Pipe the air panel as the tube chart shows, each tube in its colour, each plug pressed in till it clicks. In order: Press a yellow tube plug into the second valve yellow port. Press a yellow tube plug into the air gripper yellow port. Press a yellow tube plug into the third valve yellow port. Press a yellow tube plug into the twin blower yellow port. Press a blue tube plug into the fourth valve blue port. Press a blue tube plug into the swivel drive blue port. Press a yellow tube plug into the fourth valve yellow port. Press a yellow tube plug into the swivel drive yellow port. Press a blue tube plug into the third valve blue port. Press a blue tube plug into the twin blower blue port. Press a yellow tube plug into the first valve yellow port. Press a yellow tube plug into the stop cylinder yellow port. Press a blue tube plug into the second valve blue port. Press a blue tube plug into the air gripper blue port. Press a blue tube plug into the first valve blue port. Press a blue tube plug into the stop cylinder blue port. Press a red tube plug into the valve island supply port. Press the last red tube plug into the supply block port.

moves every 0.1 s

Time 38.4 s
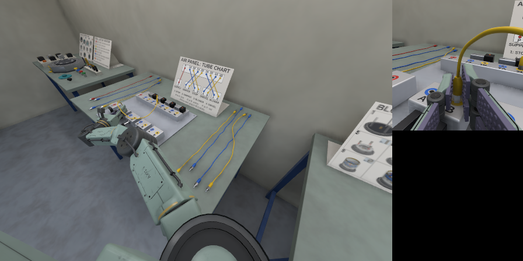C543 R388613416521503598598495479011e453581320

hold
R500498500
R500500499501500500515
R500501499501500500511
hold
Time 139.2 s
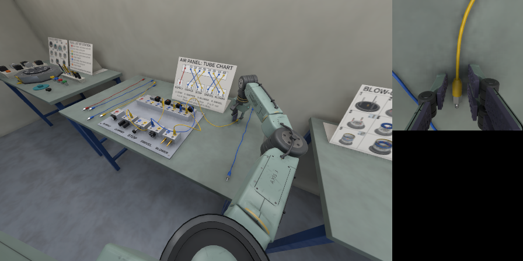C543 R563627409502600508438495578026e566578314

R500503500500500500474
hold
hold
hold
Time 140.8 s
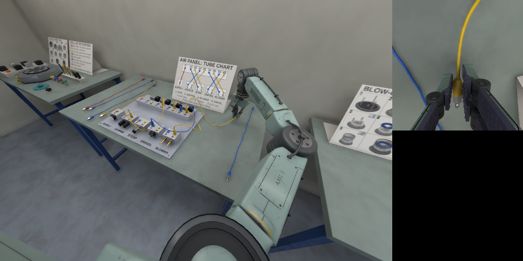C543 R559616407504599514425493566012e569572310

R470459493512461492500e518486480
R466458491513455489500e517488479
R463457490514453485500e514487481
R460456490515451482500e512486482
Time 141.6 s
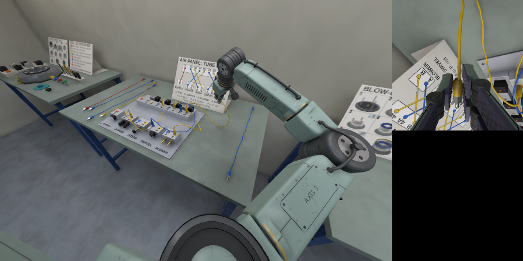C543 R528583399503581558423539449012e579560296

R452491487515464470500e500490496
R449498486515465468500e498488499
R447501486515466466500e493483503
R447502485514469464500e488477507
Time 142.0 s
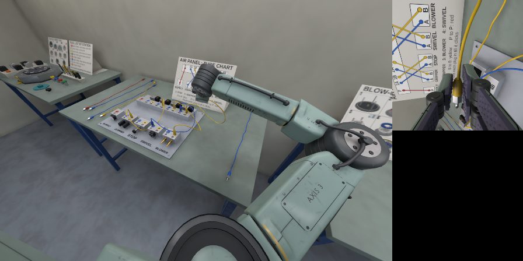C543 R506580393503564577484576437012e578554295

R447503485514471462500e482477514
R448503485515474461500e478487522
R448502485515477460500e472497531
R446502484516478457500e466503538
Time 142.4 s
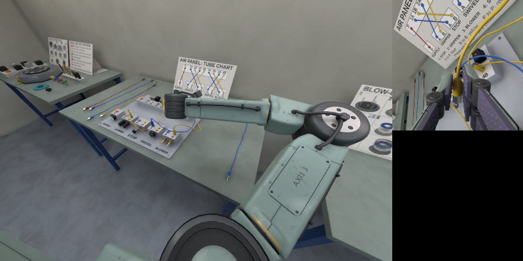C543 R483581386501544590552576462012e568548304

R446502485516481456500e458504541
R448503485516485456500e452503540
R449507485515488456500e445499537
R454513487514491460500e444498531
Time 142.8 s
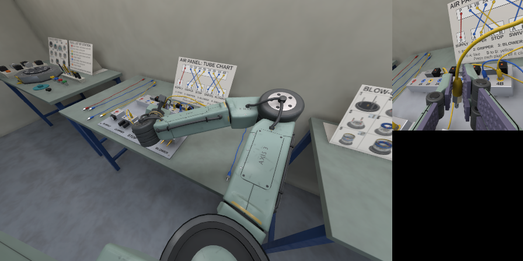C543 R461583380500521598595530493012e548549321

R465522490511493470500e452501523
R477530493507496481500
R490535497503498491500
R497537500
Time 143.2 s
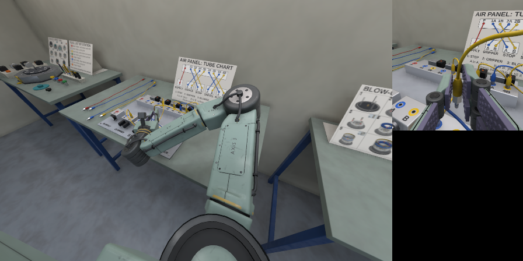C543 R450595377498509600600498502012e532552329

R500531501499500499500
R500524501
R500515501
R500508501
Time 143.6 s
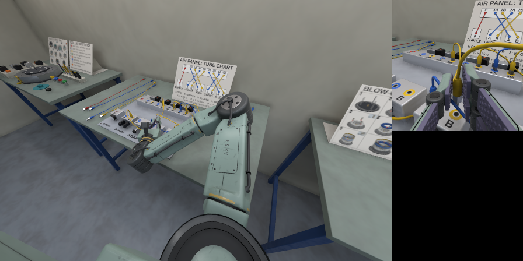C543 R450606377498509600600497502012e529558332

R500504501
hold
hold
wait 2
R500502500
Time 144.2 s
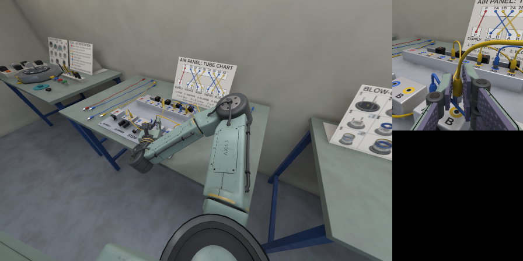C543 R450607377499510600600497502012e529559332

R500505501
R500506501
R500506500
R500506500
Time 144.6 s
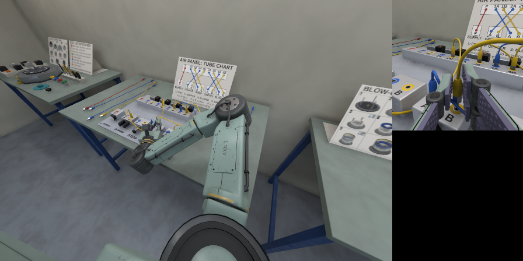C543 R450609377498510600600498502012e529560332

R500506500
R500506500
R500507500
R500508500
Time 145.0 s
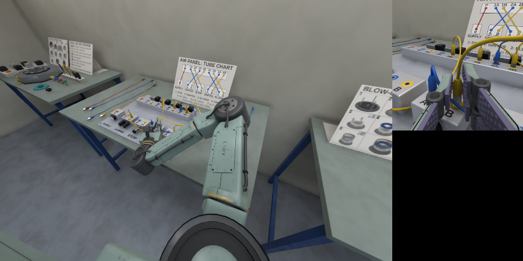C543 R450611378499509600600498502012e528562333

R500509500e496502501
R500510500499500500500
R500511500
R500511500
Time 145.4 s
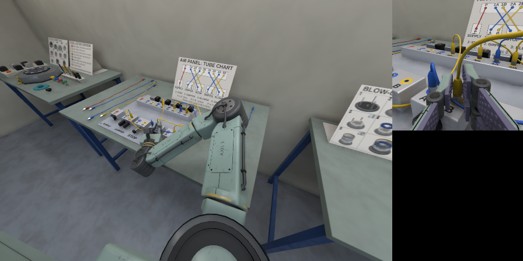C543 R450612378499508600600498501012e527563333

R500512501
R500515501
R500501501498500500500
R500500501
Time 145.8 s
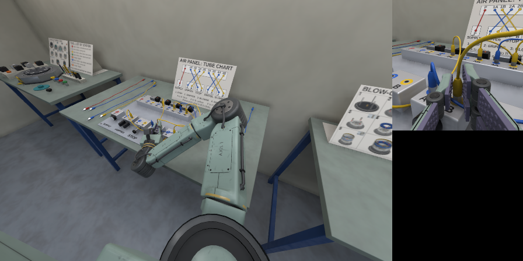C543 R450612378499506600600498501012e527563334

hold
hold
hold
hold
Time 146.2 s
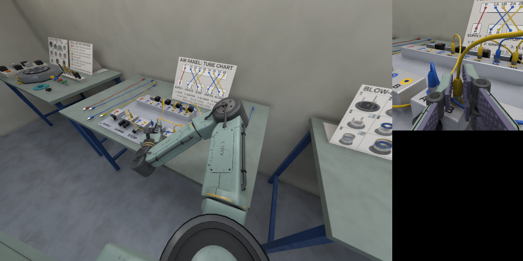C543 R450612377499508600600498501012e527562333

R500498500498500500500
hold
R500498499
hold
hold
R500497499
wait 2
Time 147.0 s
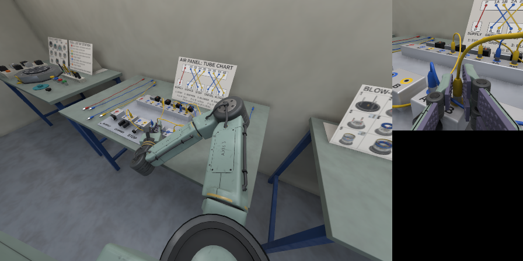C543 R450612377499510599600498502012e528562333

R500498499
R500499499501500500515
R500500499501500500509
hold
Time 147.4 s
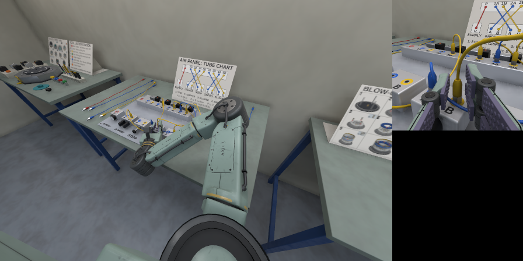C543 R450612377499509600600498502021e528562333

hold
R500500500
R500499497
R500497494499500499500
R500493489496500499500
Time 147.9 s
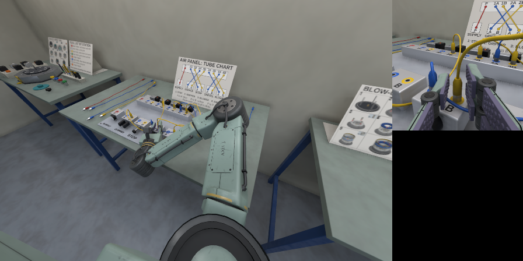C543 R450611376499510600600498502021e528562333

R500489485493500500500
R501484481486500500500
R501479478479501500505
R500470477475501501500
